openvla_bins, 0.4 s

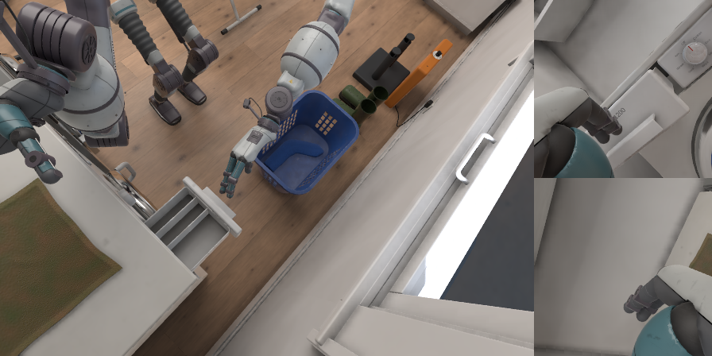R -345 23 380, 39 88 -28, -89 43 12, 119, tips 21 -14 152, 30 130 154, 6 130 155. L -88 2 866, -27 79 55, 39 -43 81, 119, tips 21 14 152, 30 -130 154, 6 -130 154. Camera 1591, 16 -30 -94

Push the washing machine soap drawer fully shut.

128 128 128 128 128 128 255 128 128 128 128 128 128 128 128 128 125 131 126 128 128 128 255 128 128 128 128 128 128 128 128 128
